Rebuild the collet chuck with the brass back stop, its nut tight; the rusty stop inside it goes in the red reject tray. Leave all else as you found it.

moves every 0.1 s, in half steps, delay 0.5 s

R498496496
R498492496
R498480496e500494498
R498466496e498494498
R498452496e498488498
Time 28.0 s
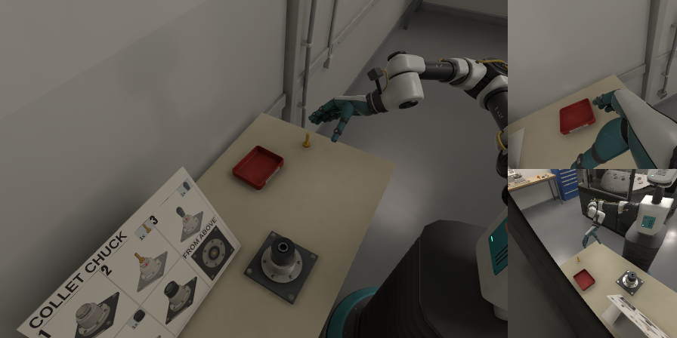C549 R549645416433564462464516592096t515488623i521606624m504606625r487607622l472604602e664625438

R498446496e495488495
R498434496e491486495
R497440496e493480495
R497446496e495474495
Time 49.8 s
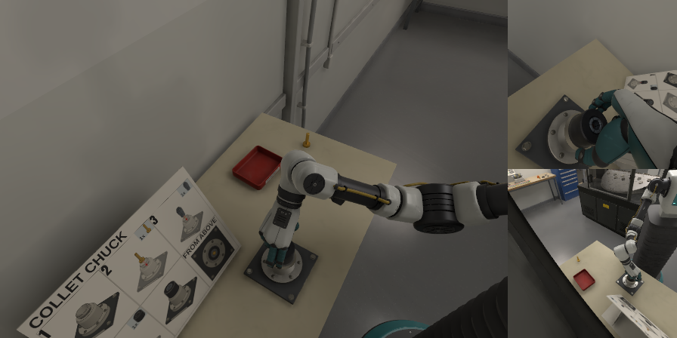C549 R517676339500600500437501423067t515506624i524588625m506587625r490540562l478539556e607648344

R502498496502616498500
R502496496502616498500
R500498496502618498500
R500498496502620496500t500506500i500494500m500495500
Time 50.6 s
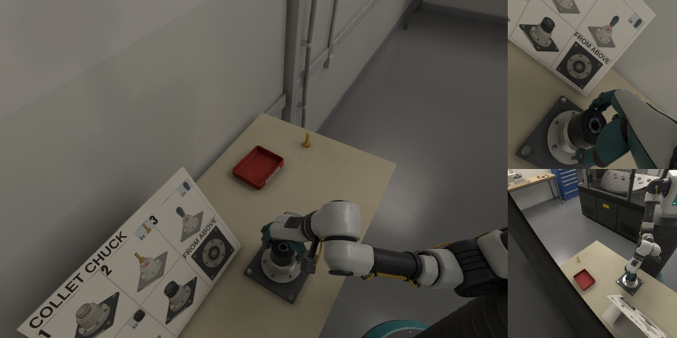C549 R517676339499600498426501567066t515506624i524587625m507587625r490540566l479539560e609653311

Rt501511499i499495500m499496499r500500499l500500499
Rt502520498i499491499m499492498r500500497l501500497
R502496496500498500500t502524497i499489499m499490498
R500496498500464500500t501522497r500500497l501501497
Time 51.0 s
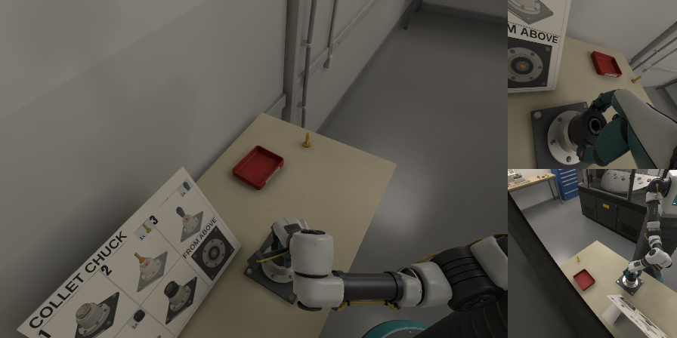C549 R517677339499600499492501600056t515511624i524581625m507582625r490540566l479539560e598644307

R500496498500418500500i499487499m500489498r500500497l501501497
R502496498500390500500t501520497i499488499m501490498
R502496498500382502500t501518497i499489499m501491498r500500497l500500498
R502498498500380502500t500517498i499490499r500500497l500500498
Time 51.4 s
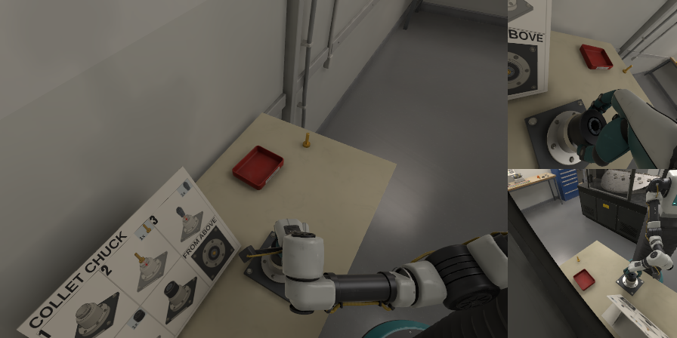C549 R517676339500600499495501600053t515513624i524581625m506581625r490540564l479539558e597644307

R502498498502382502500t500516498m500492499l500500498
R502498496500384502500r500501498l500501498
R502498496500386500500t499515498i499491499m500493499r500501498
R502498496500384500500
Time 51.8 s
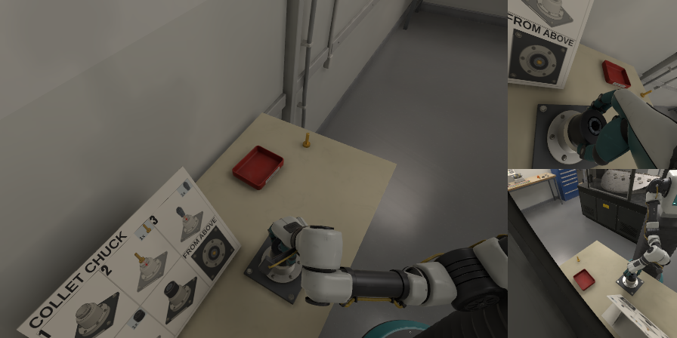C549 R517676339500600499442501582052t516513624i524581625m506580625r490540561l479540555e609653311

R502498496498382500500t500514498r499501499l500501499
R502498498498382500500
R502498498498380500500r499501499
R502498498498382500500
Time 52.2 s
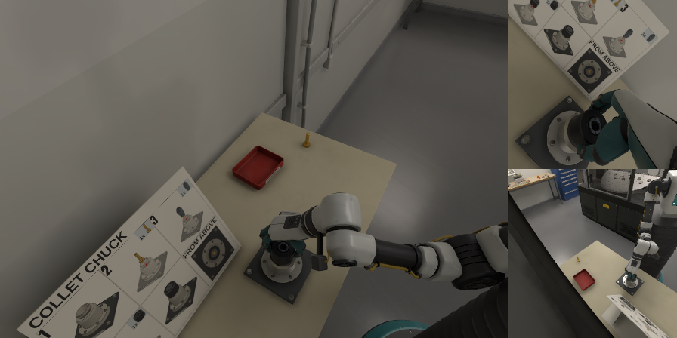C549 R517676339500600500401500513053t515513624i524581625m506581625r490541558l479540552e614656327

R502498498498384498500
R502498498498394498500
R504498498498408498500
R504498498500418500500
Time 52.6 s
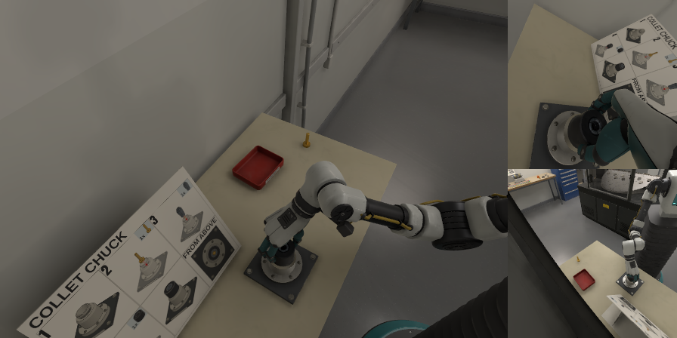C549 R517676339499600501423500436053t514513624i524580625m506581625r490542557l478542551e607648343

R504496498500440500500t500508500i500496500m500497500
Rt500499500i500499500m500499500
R504496498500512498500t500498500i500502500m500502500
R504496498502550498500t500496500i500504500m500504500
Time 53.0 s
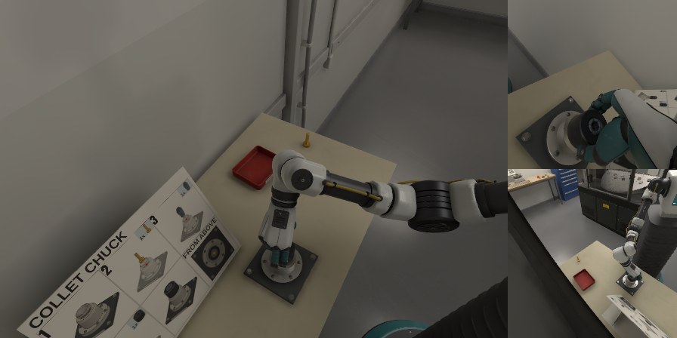C549 R517676339499600500489500401053t515512624i524580625m506580625r490542556l478542551e590633342

R504496498500572498500t500494500i500507500m500507500r500499502l500499501
R504496498500588500500t500495500r501497503l501497503
R504496497500604500500t500498500i500503500m500503500r500499506l501498505
R504496497500614500500l500499503
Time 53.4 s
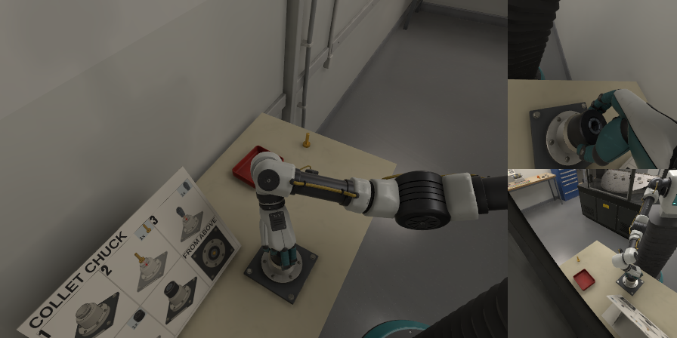C549 R517676338499600499522499402055t516511624i524581626m506581626r490542556l478542551e584627339

R502496496498618502500r500500504l500500502
R500496496500618502500r500500502l500500502
R500498496500618500500r500500502
R500498496500618500500r500500502
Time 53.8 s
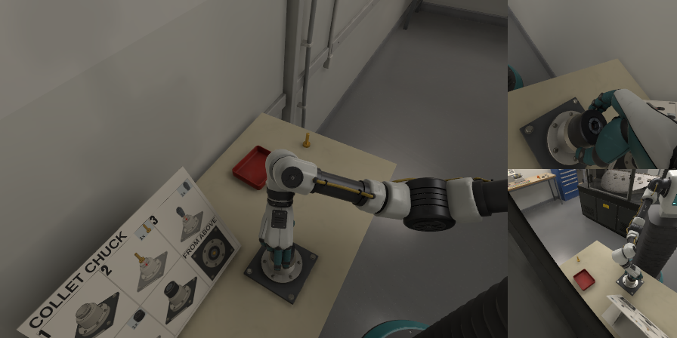C549 R517676339500600500469500405067t515506624i524588626m506587626r490540558l478540553e599642344

R500498498500614500500r500500502l501500502
R500498498502614498500r500500502
R502498498502618498500
R500496496502618498500l500500501
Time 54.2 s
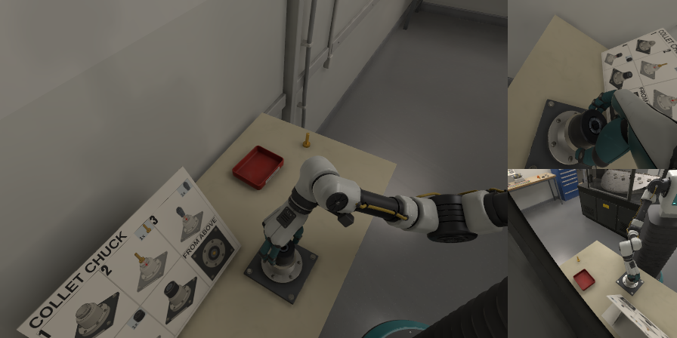C549 R517676339500600499409500458067t515506624i524588626m506588626r490540563l478539556e613654337

R500498496502618496500
R500498496502616496500t500505500i500490500m500495500
R500496496502616496500
R500494496502592498500t500505500i500496500m500495500
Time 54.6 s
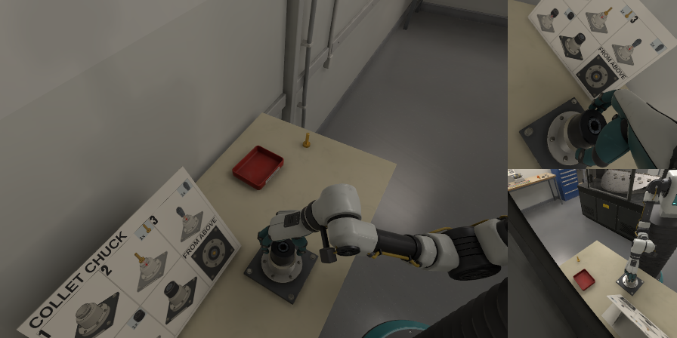C549 R517676339500600498407500537067t515506624i524588626m506588626r490540566l479539559e613656317

R502494496502550498500t499505500m500495500
Rm500495500
R504494498t500503500i499497500m500498500
Rt501511499i499492499m500495498r500500498l500500499
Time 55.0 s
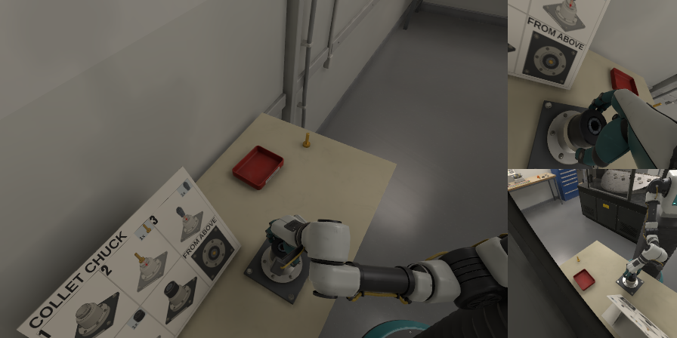C549 R517677339499600499464501593061t516508624i524583626m506585626r490540566l479539559e602648308

R502496498500492500500t501520497i499488498m500490497r500500497l501500497
R502496498500454500500t501523496i499488498m500489497
R502496498500412500500t501524496i499487498m500489497r500500497
R502496498500386500500t501521497i499488499m500489498r500500497l501501498
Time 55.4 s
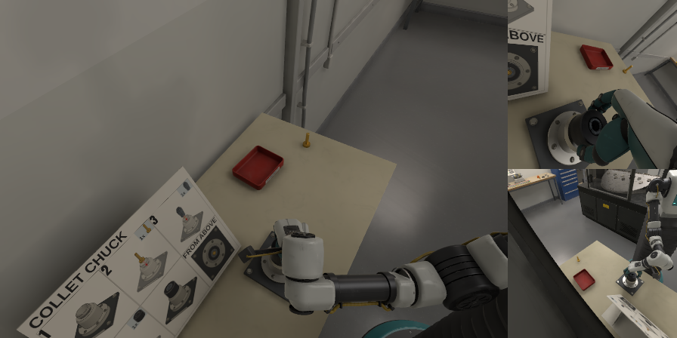C549 R517676339499600500495500600055t515511624i524582626m506581626r490540566l479539559e597644307

R502496498500382502500t500519497m500490498l501500498
R502496498500382502500t500518497i499489499m500491498r500500497l500500498
R502496498500380502500t500517498i499490499m500492499l500500498
R502496496500382502500t500516498r500501497l500500498
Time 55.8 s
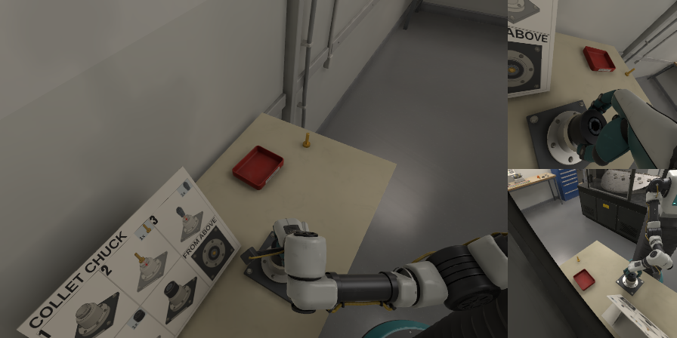C549 R517676339500600499475501597052t516513624i524580625m506580625r490540563l479539557e603649308

R502496496500384502500t500515498i499491499l500501498
R502498496500384500500r500501498
R502496496498382500500t500514498m500493498r500501498l500501499
R502496498498382500500l500501499
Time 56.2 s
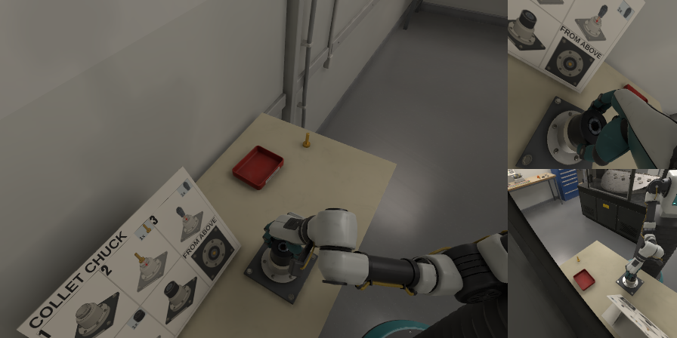C549 R517676339500600499412501547053t516513624i524580625m506580625r490540560l479539554e613656319

R502498498498382500500
R504496498498382500500m500493499r499501499l500501499
R504496498498384500500t500516498
R502496498498398500500
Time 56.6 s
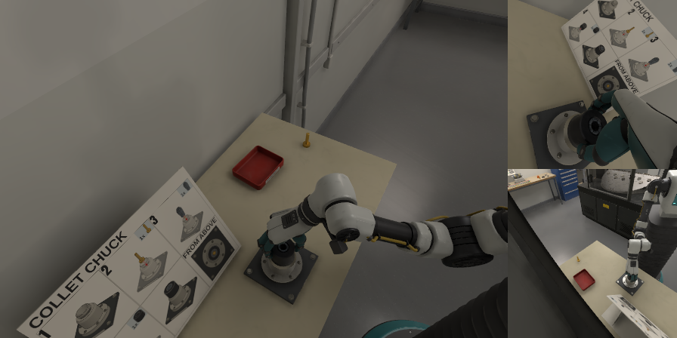C549 R517676339500600501405500468053t516513624i524580625m506580625r490541558l479540552e612653338

R502496498498410498500
R502496498500420498500t500514499r500501500
R504496498500446500500t500506500i500496500m500497500
R504494498500478500500t500499500i500501500m500501500r500499500
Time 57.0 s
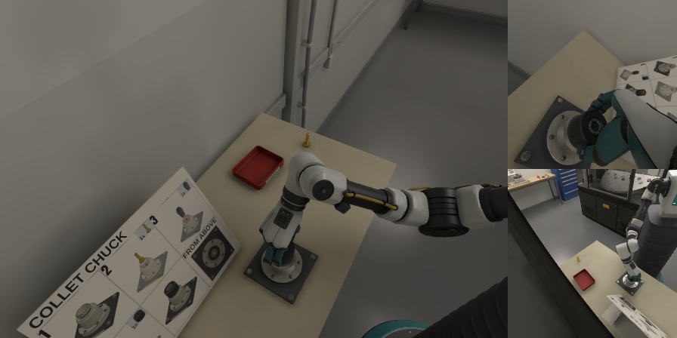C549 R517676339499600501458500409053t515513624i524580625m506580625r490542556l478541551e598641344

R504496500500520500500t500498500i500503500m500503500r500499500
R504496500500556500500t500496500i500505500m500505500
R506496499500578500500t500494500i499506500m500506500r500499502l500499501
R504494497500592500500t500496500r500499506l501498505
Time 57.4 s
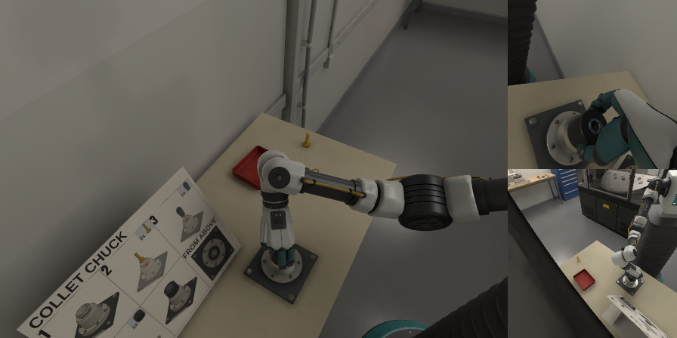C549 R517676339500600500518500402053t516512624i524580625m506580625r490543556l478542551e583626339

R502496496500606500500i499502500m500502500r500499505l500499504
R500498496500616500500l500500505
R502498496498618500500r500500502l500499504
R500496496498618500500r500500502l501499504
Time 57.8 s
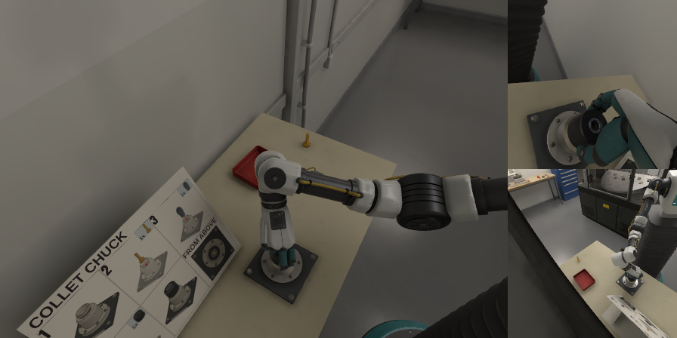C549 R517676339500600500498500400060t516509624i525584625m506584625r490542556l478542551e592635343

R500496496500618500500r500500502
R500498496502616500500r500500502
R502498496502616500500r500500502
R502498498502614498500r500500502
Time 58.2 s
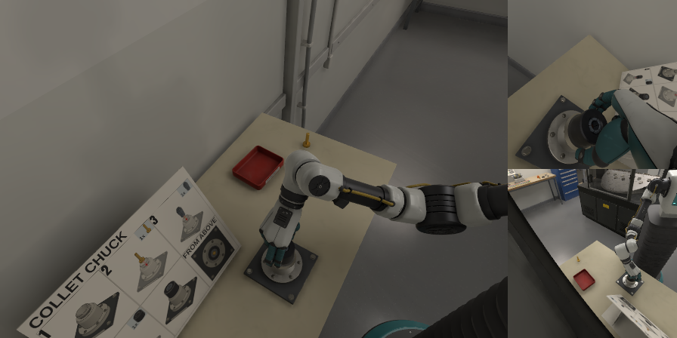C549 R517676339500600500431500428066t516506624i523588625m506587625r490541561l478540556e608650343

R500498498502614498500t499500500
R500498498502618498500r500500501
R500498496502618498500t500503500i500498500m500498500
R500498496502618496500t500506500i500495500m500495500
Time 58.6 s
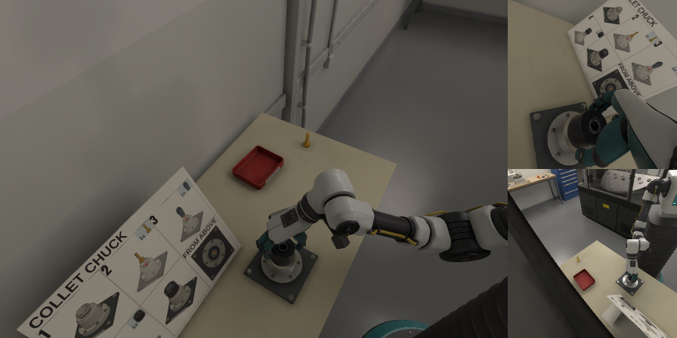C549 R517676339500600499400500502066t516506624i523588625m506587625r490540564l479539559e614656326

R500496496502616496500
R500494498502584498500t500505500i500495500m500495500
R502494498502540498500t500499500i500495500m500495500
Rt500503500i500499500m500499499
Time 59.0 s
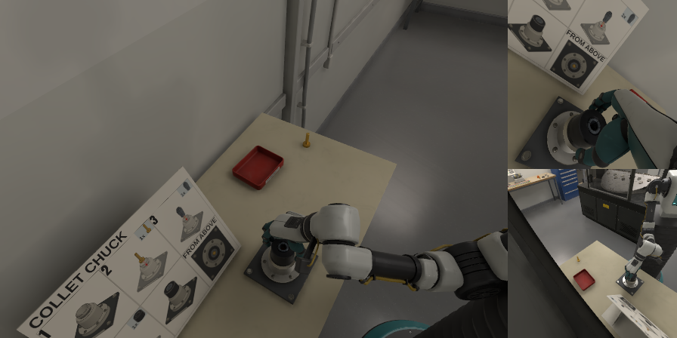C549 R517676339499600498433501574066t515506624i523587625m506587625r490540566l479539559e608653310

Rt501513499i500496500m500495499r500500498l500500499
Rt502523497i499492499m500492498r500500497l501500497
R502496496500486498500t501524496i499490499m500490498
R502496498500444500500t501524496i499488499m500488498r500500497
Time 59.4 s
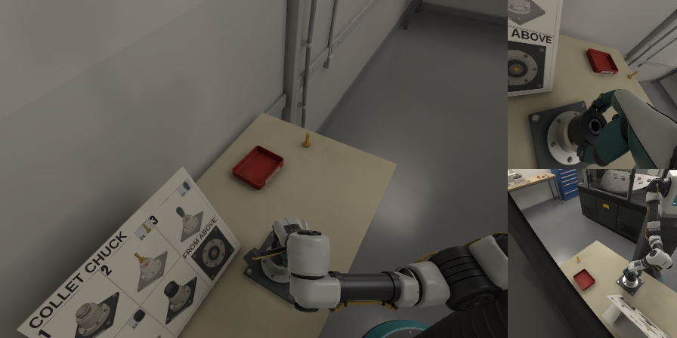C549 R517676339499600499493501600056t515511624i523582625m506582626r490540566l479539559e597644307

R502496498500406500500t500522497m500489498r500500497l501500498
R502496498500386502500t501520497i499489499l500500498
R502496498500382502500t500519497i499490499m500491498r500500497l500500498
R502496498500380502500t500517498i499491499l500500498
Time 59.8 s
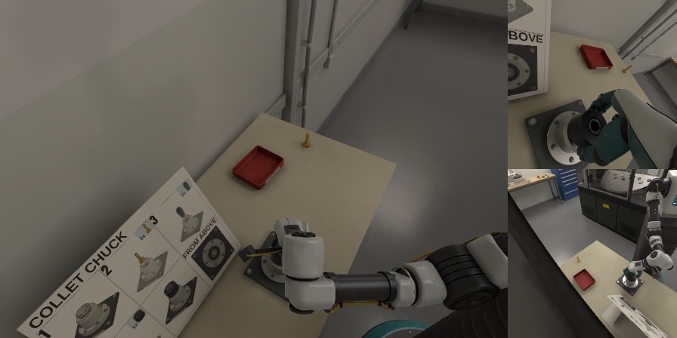C549 R517676339500600499494501600053t515513624i524581625m506580625r490540564l479539557e598644307

R502498498500382502500t499516498i499492499m500492499r500501497l500501498
R502498498500382502500t499515498l500501498
R502496498500384500500m500493499
R502498498500382500500t499514498r500501498l500501499
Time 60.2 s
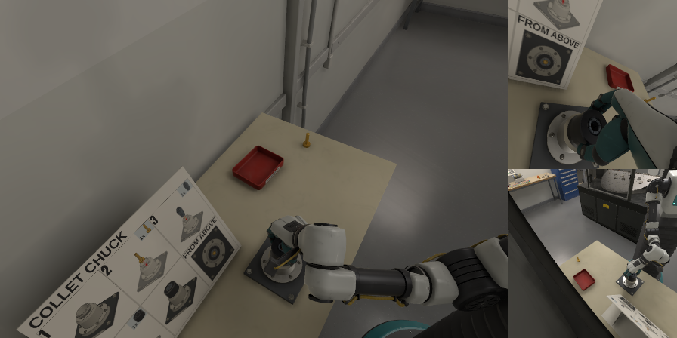C549 R517676339500600499436501576053t516513624i524581626m506580625r490540561l479539555e610654312

R502498496498384500500l500501499
R502498498498382500500
R502498498498382500500t500515498m501492498r499502499l500501499
R502496498498382500500
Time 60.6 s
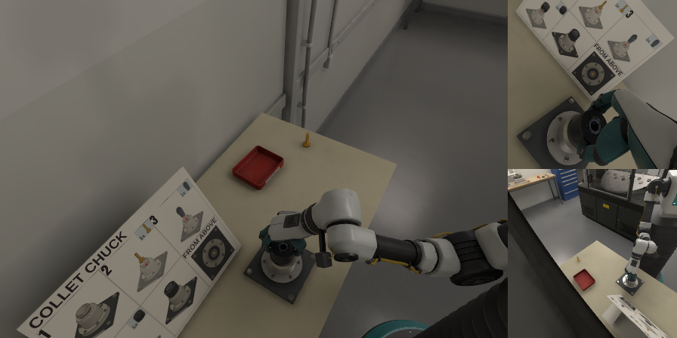C549 R517676339500600500400500504053t516513624i524581625m506580625r490541558l479540552e614656330

R502496498498386498500
R502496498498400498500t500516498
R504498498498414498500
R504496498500424498500t499513499i499493500m500493499
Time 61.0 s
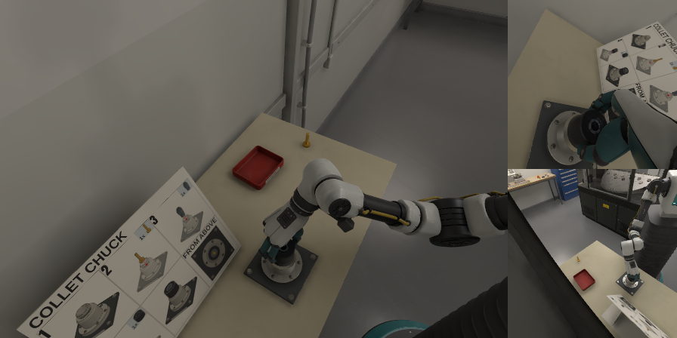C549 R517676339500600501429500430053t515513624i523581625m506580625r490542556l478541551e605647344

R504496497500452498500t500505500i500497500m500497500
R504494497500486498500t500499500i500501500m500501500
R504496498500528500500t500497500i500503500m500503500
R504496498500560500500t500496500i500505500m500505500
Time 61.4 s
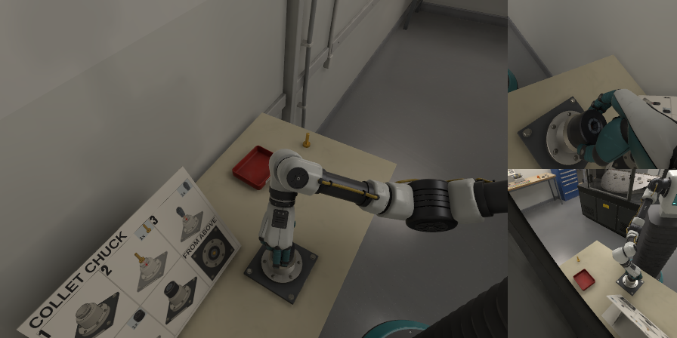C549 R517676339499600500495500400053t516513624i524581625m507580625r490543556l478542551e589632341

R506496499500580500500t500494500i500506500m500506500r500499502l500499501
R504496498500594500500t500496500i500504500m500504500r500498506l501498505
R502498496500608500500r500498504l500498504
R502496496498618500500r500499507l501498506
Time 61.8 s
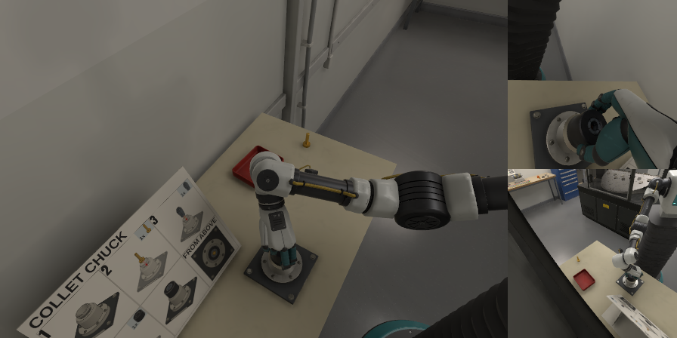C549 R517676339500600500519500402056t515511624i524582625m506581625r490543556l478542551e585628340

R502496496498618502500r500499505
R502496496500618500500r500499505l501499504
R500498496500618500500r500500502
R500496496502616500500r500500501
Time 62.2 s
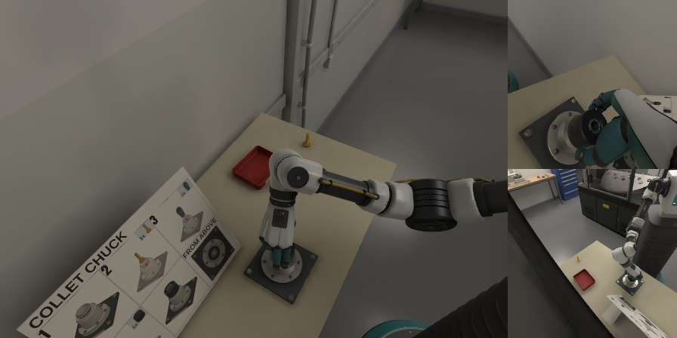C549 R517676339500600501462501408067t515506624i524588626m506587625r490541559l478540554e601644345

R500498498502614500500
R500498498502616498500
R500498498502616498500
R500498496502616498500
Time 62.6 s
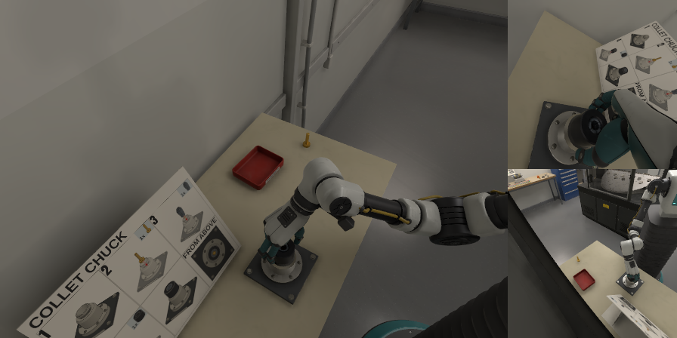C549 R517676339500600499406500466067t515506624i524588626m506587625r490540565l479539559e613655335

R500498496502618496500t500505500i500496500m500495500
R500496496502620496500t500506500i500491500
R500494496502614498500i500496500m500495500
R502494496502578498500t500505500i500495500m500495500
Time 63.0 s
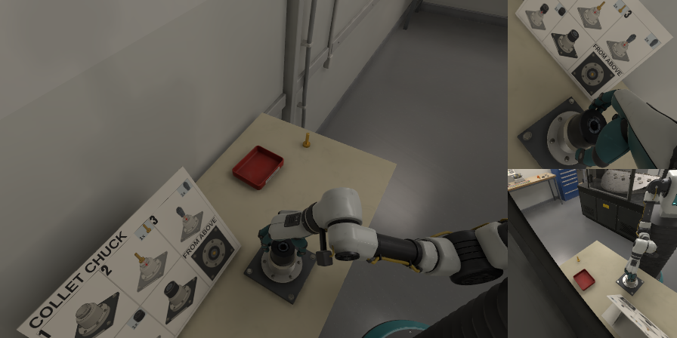C549 R517676339499600498410500544067t515506624i524588626m506587625r490540566l479539559e612655316

Rt500504500i500499500
Rt500502500m500499500
Rt501512499i499495499m500495499r500500498l500501499
Rt502520498i499490499m499491498r500500497l501500497
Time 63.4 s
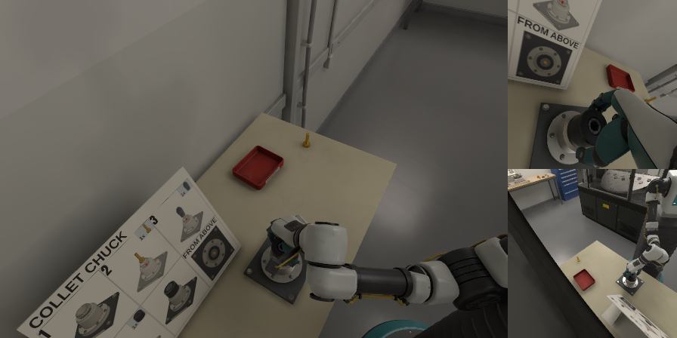C549 R517676339499600499471501596058t515510624i524582626m506583625r490540566l479539559e600646308

R500496498500480500500t502524496i499488498m499489497
R500496498500436500500i499487498m500488497r500500497l501501497
R502498498500398500500t501522497i499487499m500489498r500500497l501501497
R502496498500384502500t501520497i499489499
